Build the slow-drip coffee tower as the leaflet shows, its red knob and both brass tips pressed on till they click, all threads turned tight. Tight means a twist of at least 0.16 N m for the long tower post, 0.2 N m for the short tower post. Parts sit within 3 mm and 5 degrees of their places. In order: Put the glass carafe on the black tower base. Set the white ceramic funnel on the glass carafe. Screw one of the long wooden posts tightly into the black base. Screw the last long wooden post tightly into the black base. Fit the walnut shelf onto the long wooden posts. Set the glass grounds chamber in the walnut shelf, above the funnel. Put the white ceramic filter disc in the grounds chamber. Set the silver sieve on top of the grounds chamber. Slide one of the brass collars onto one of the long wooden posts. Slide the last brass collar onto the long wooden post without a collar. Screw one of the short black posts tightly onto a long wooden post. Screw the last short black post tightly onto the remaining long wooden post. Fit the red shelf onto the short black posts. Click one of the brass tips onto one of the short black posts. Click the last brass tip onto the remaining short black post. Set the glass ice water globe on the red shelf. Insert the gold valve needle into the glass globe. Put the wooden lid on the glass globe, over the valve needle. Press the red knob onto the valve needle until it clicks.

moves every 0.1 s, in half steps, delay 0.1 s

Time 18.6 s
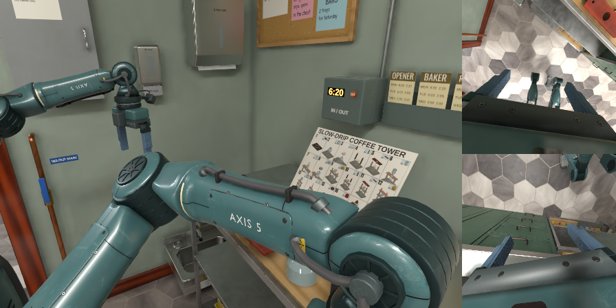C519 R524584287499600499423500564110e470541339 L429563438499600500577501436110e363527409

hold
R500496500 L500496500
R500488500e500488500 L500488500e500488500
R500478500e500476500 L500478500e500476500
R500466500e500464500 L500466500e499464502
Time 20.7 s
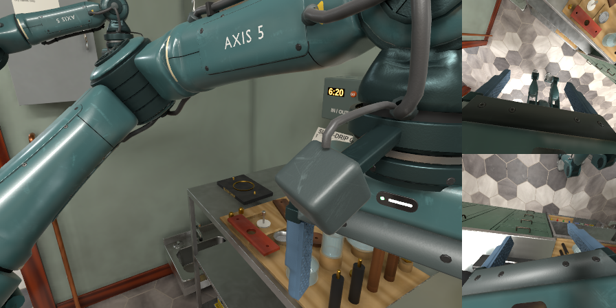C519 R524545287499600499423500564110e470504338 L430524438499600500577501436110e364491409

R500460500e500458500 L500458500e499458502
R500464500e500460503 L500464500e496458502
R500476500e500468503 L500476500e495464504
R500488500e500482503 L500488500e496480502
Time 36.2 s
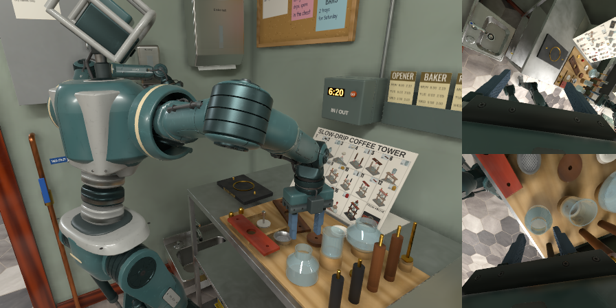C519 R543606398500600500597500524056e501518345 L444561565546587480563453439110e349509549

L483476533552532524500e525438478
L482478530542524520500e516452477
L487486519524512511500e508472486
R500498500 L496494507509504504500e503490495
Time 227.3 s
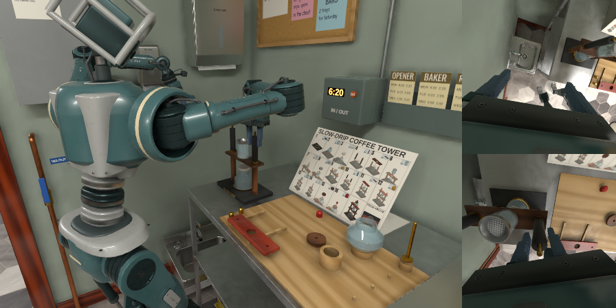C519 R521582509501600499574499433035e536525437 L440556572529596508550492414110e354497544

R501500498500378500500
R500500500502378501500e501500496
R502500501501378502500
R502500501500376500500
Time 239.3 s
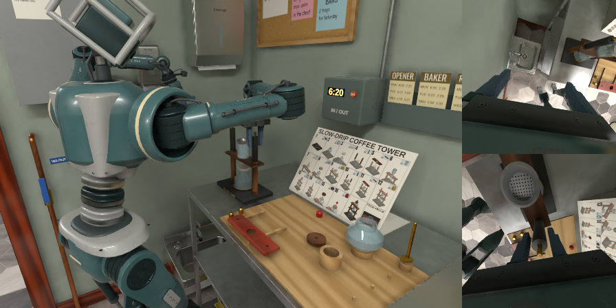C519 R521582509500600500586500550035e537527436 L440556572529596508550492414110e354497544

R500498500502384501500
R500500500500384500500
R500500500499384502500e499500504
R499500502499384502500
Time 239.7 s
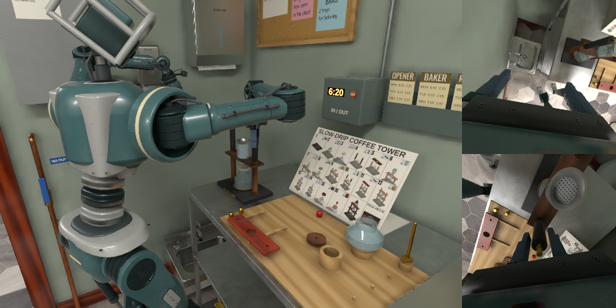C519 R521582509500600500530500595035e537529436 L440556572529596508550492414110e354497544

R500500500500386500478
R500500500500422500500
R500500500500468500500
R500500500500494500500
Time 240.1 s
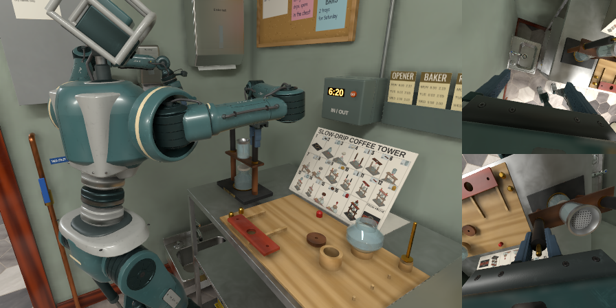C519 R521582510499600499455500589024e537529437 L440556572529596508550492414110e354497544

R500500500500502500500
R500500500500540500500
R500500500500586500500
R500500500500614500500e501494498
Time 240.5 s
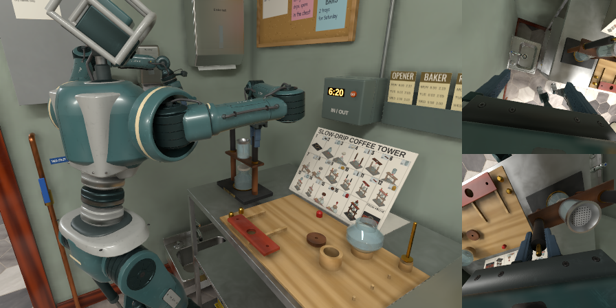C519 R521582510499600499473500596024e537529437 L440556572529596508550492414110e354497544

R500500500500620500500
R501500498501620498500
R501500498501620498500e499488498
R500500500498620499500
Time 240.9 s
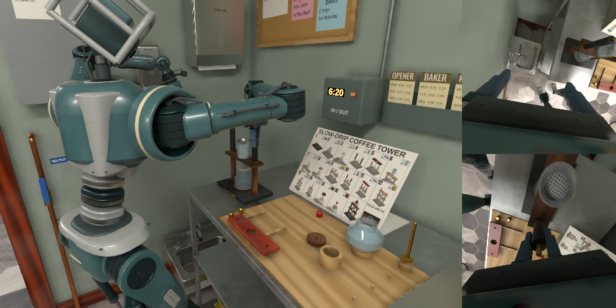C519 R521582509499600500546500589024e537528436 L440556572529596508550492414110e354496544

R500500500499620498500
R499500498499620498500
R501500498498622499500
R501500498498620499500
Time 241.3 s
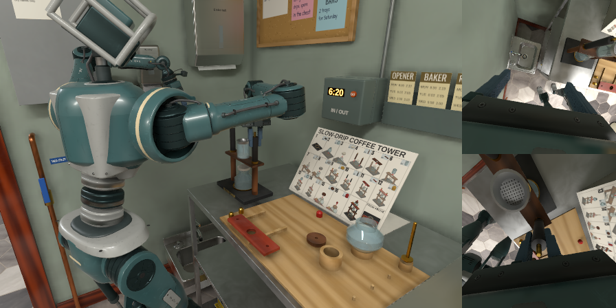C519 R521582509500600500599500510024e537527436 L441556572529596508550492414110e354497544

R498500499498620499500
R498500499498620499500
R498500499498622499500e497486505
R498500499498622499500
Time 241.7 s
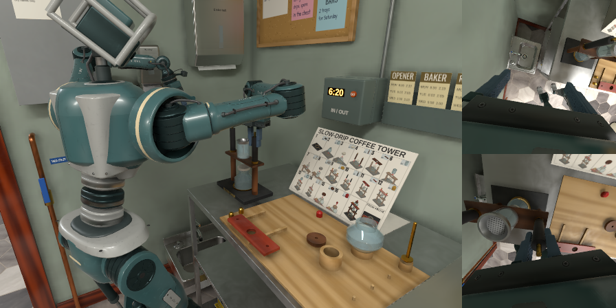C519 R521582509501600500579500438024e537526436 L441556572529596508550492414110e354497544

R498500499498620501500
R500500500498620501500
R498500499498620501500
R498500499498620501500
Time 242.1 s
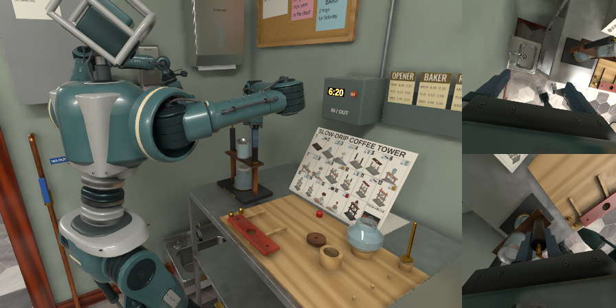C519 R521582510501600499492499400024e536524437 L441556572529596508550492414110e354497544

R500500500498618501500
R500500500498582501500e498490501
R498500499498534501500
hold
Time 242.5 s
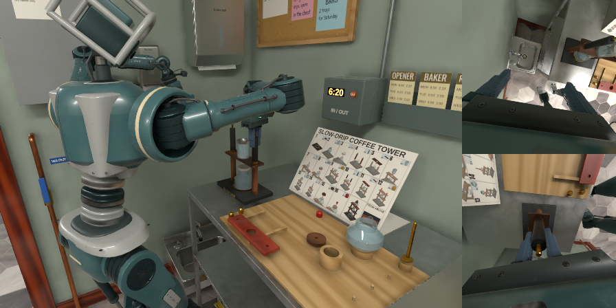C519 R521582510500600499431499428024e536523437 L440556572529596508550492414110e354497544

hold
hold
R498500499499510502500
R500500500499518502500
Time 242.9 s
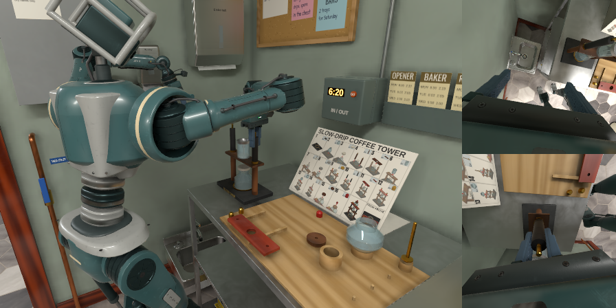C519 R521582510500600499430499428024e536522437 L441556572529596508550492414110e354497544

R500500500498516501500
hold
hold
R498500499499502502512
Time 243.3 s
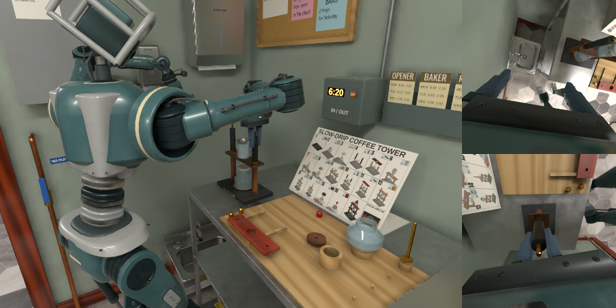C519 R521582510500600499425499434024e536522437 L440556572529596508550492414110e354497544

hold
hold
hold
R500496500
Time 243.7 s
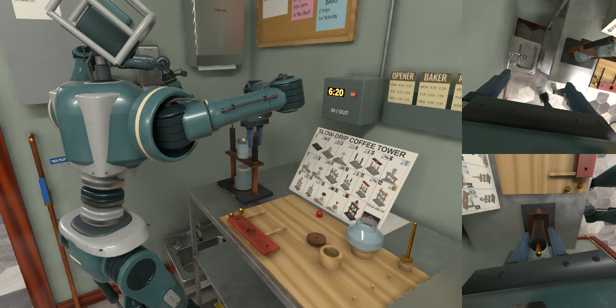C519 R521582510499600499424499435036e536523437 L440556572529596508550492414110e354497544

R500476500
R501448498
R499420496500496500500
R501408490500488500500
